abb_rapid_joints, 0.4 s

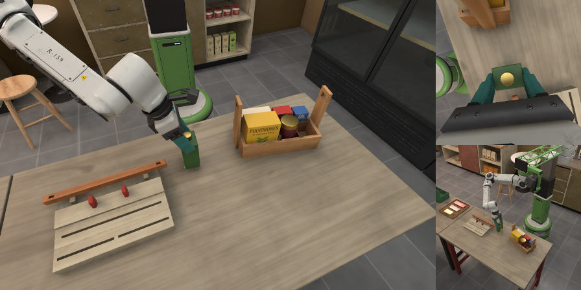R joints 71 87 -118 113 -85 52 -57, 671 -22 111, -1 37 -93, 100 4 0, 58. Torso joints 498. Base. Camera 1107 -31 571, -64 15 -75, 23 97 -1
MoveAbsJ [71.5,87.4,-118.3,113.4,-84.5,51.5,-56.9], vmax, fine, tool0;
g_MoveTo 58.5;
Set_torso [498.3];
Set_base [0.0,0.0,0.0];

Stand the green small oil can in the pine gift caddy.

MoveAbsJ [63.6,92.2,-110.9,114.3,-79.7,54.1,-48.2], vmax, fine, tool0;
g_MoveTo 48.5;
